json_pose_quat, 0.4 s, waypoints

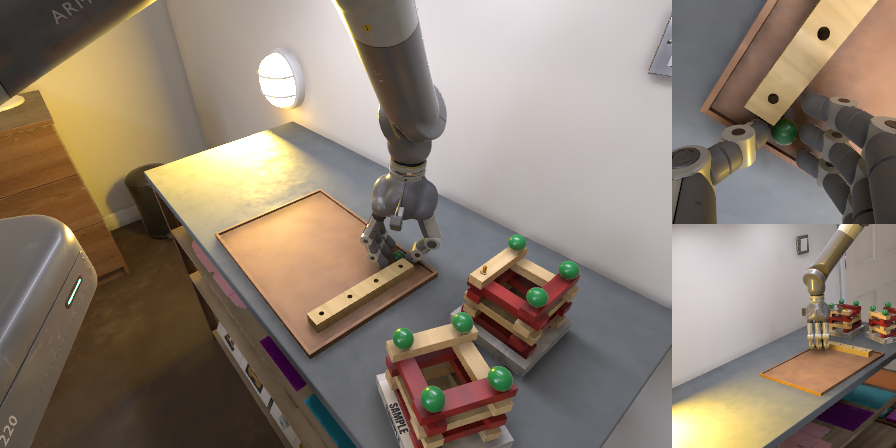R 571 342 31, -3 2 -100, -85 52 4, 27, tips 0 -26 176, 30 24 178, 0 25 178, -30 24 178. Base. Camera 366 -195 531, 12 79 -60, 98 -20 -6
{"arm": {"position": [0.571, 0.342, 0.031], "rotation": [0.010, 0.490, -0.872, -0.016], "gripper": 0.027, "thumb": [0.000, -0.026, 0.176], "index": [0.030, 0.024, 0.178], "middle": [0.000, 0.025, 0.178], "ring": [-0.030, 0.024, 0.178]}, "base": [0.000, 0.000, 0.000]}

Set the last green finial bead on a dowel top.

{"arm": {"position": [0.571, 0.342, 0.029], "rotation": [0.009, 0.488, -0.873, -0.018], "gripper": 0.019, "thumb": [0.000, -0.022, 0.176], "index": [0.030, 0.021, 0.178], "middle": [0.000, 0.019, 0.178], "ring": [-0.030, 0.020, 0.178]}}
